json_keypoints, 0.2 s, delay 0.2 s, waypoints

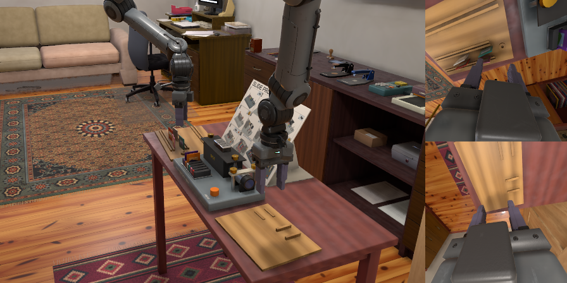R 129 -420 172, 0 0 -100, 99 -17 0, 50. L 208 207 147, 0 0 -100, -67 -74 0, 56. Base. Camera -540 -1175 718, 50 77 -39, 84 -54 1
{"right": {"points": [129.1, -419.9, 292.0, 94.3, -414.4, 172.0, 163.8, -426.5, 172.0]}, "left": {"points": [207.9, 207.2, 267.4, 182.3, 178.7, 147.4, 233.4, 235.4, 147.3]}, "base": [0.0, 0.0, 0.000]}

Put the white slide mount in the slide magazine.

{"right": {"points": [128.9, -421.5, 292.2, 94.3, -414.9, 172.2, 163.8, -426.6, 172.2]}, "left": {"points": [226.6, 266.7, 245.3, 210.2, 232.2, 125.3, 242.8, 301.2, 125.3]}, "base": [0.0, 0.4, 0.000]}
